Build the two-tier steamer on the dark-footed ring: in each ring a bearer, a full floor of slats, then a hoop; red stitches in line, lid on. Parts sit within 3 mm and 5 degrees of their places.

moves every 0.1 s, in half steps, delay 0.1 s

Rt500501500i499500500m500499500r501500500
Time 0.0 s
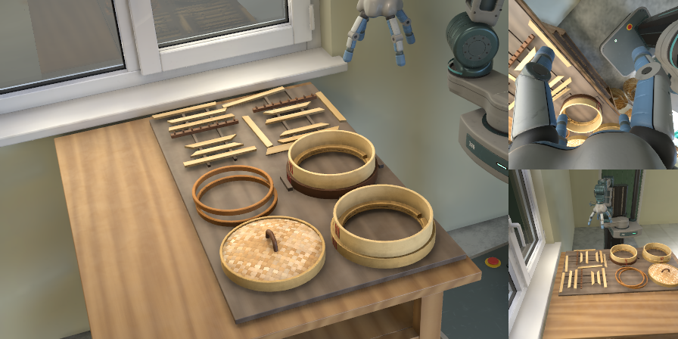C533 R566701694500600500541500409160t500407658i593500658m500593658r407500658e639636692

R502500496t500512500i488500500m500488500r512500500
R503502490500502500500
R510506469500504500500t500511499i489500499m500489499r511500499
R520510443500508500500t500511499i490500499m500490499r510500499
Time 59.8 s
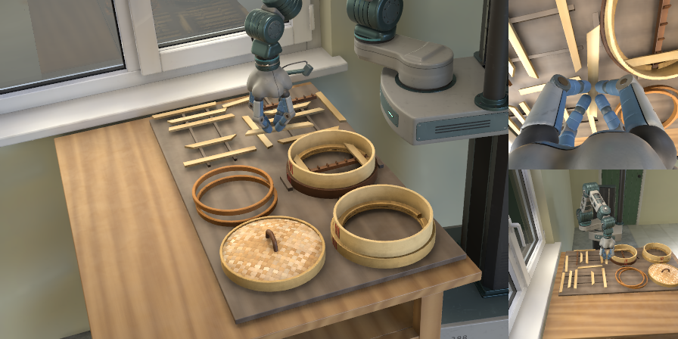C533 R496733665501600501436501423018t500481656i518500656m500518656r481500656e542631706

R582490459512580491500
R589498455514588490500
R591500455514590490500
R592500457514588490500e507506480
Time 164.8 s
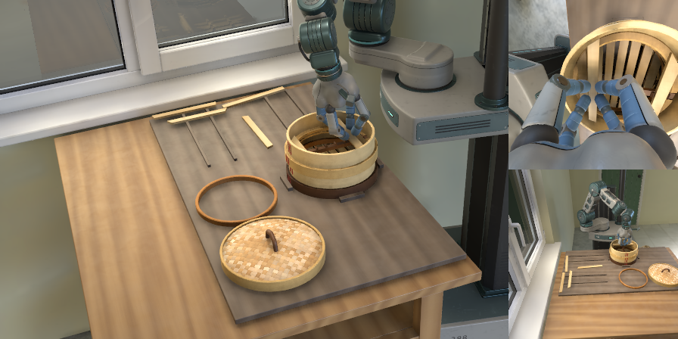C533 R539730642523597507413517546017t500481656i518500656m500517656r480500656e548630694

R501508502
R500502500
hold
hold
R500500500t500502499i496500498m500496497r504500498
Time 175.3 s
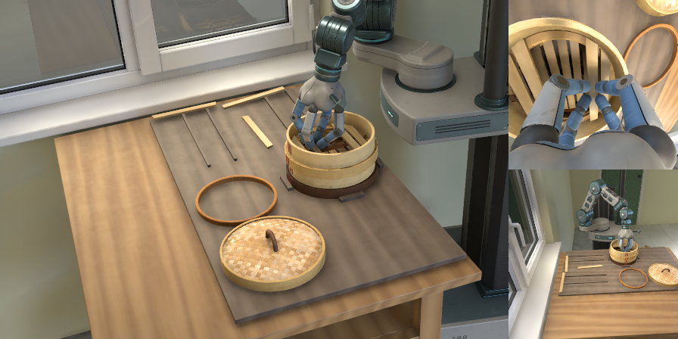C533 R519731636477597493414483549019t500481656i518500655m500518656r482500656e557630696

hold
hold
hold
Rt500501500i498500499m500496499r504500498
Rt500497501i503500500m500502500r499500499
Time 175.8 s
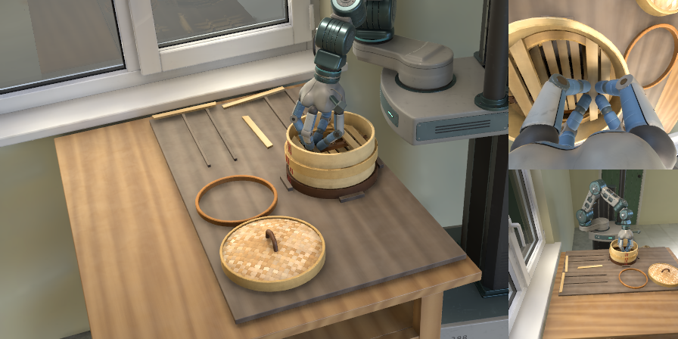C533 R519731636477597493414483549019t500481656i518500655m500518656r482500656e557630696

Rt500493502i508500502m500507502r492500501
Rt500492502i510500503m500509502r490500502
Ri508500502
Rr496500501
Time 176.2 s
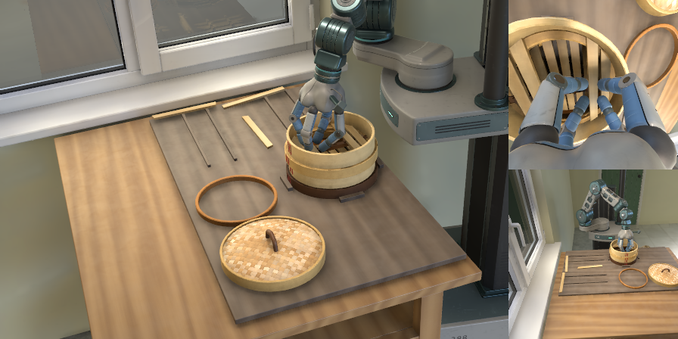C533 R519731636477597493414483549032t500474657i525500657m500525657r475500657e557630696

Rt500499500m500502500
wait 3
R500492500
R499482504
R495462514
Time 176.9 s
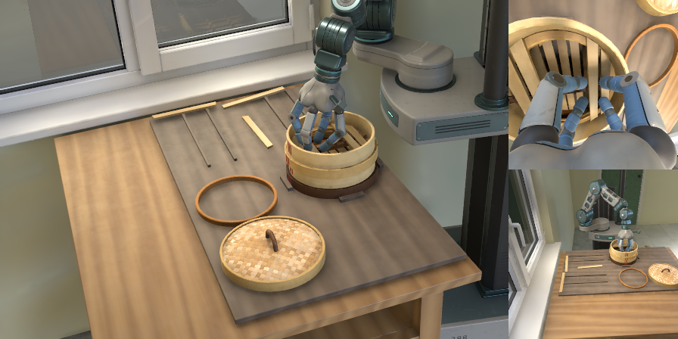C533 R519731636477597493414483549037t500472658i528500658m500528658r472500658e557630696

R487444530501500498500
R471434555502498493500
R454438576503496489500
R440466595505496488500
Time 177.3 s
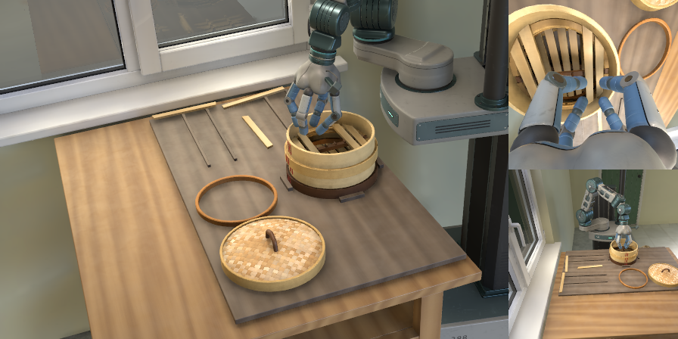C533 R516720642479598493414485548037t500472658i528500658m500528657r472500658e558626705

R433500605505496488500
R430538608505496486500
R430566608505496486500
R429582604505496486500e448528508
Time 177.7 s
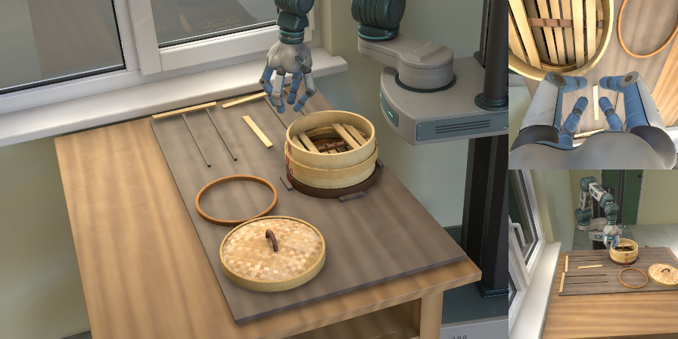C533 R503719664488599496411491545037t500472658i528500658m500528657r472500658e556626714

R432582601505496488500e438536508
R443572588504498491500e442536509
R456558566502498493500
R473538538503498497500
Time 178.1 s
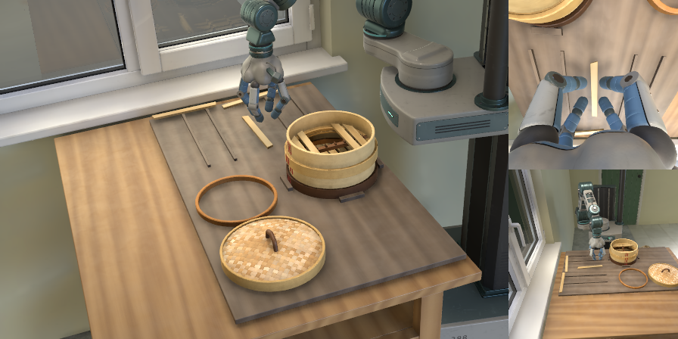C533 R489736685498600499409499542037t500472658i528500658m500528657r472500658e544632716

R487518520
R496506507500500500500
hold
hold
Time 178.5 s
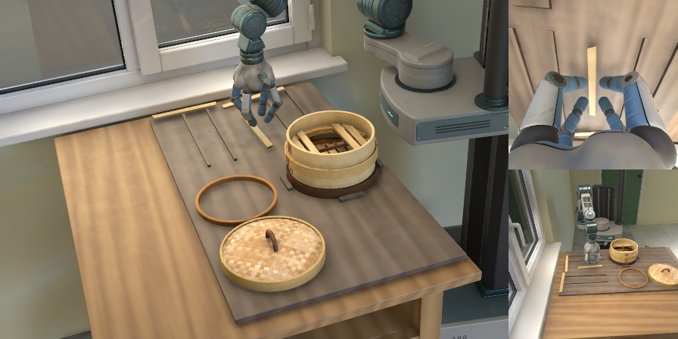C533 R485741691500600500409500541037t500472658i528500658m500528657r472500658e539635717

hold
hold
hold
R500504506
R497510513
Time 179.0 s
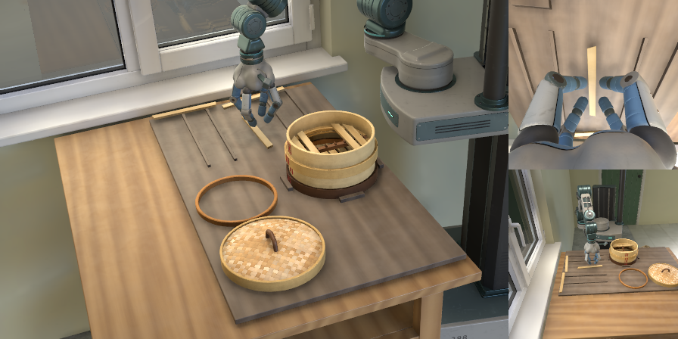C533 R485741691500600499409500541037t500472658i528500658m500528658r472500658e539635717

R494524522
R494536524
R496542516
R499540504
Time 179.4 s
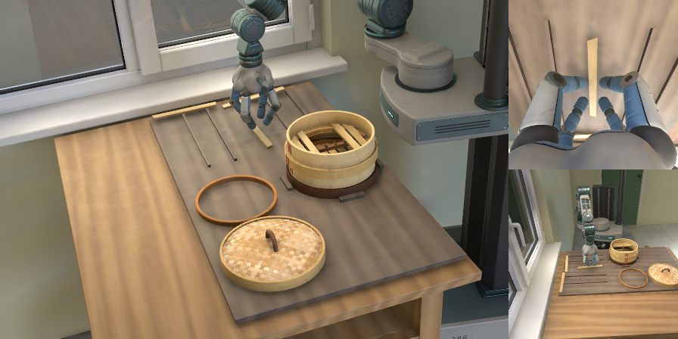C533 R485746695500600500409500541037t500472658i528500658m500528658r472500658e537637718

R500530500
R500516500
R500506500
hold
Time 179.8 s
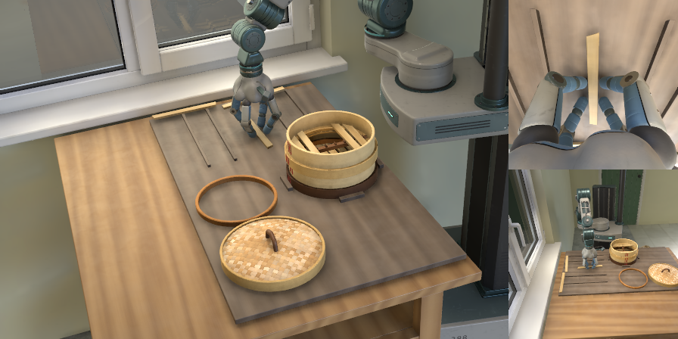C533 R484752695500600500409500541037t500472658i528500658m500528657r472500658e534640717

hold
Rt500505500i495500500m500495500r506500500
hold
Rt500505500i495500500m500495500
Rt500506500i495500500m500495500r506500500
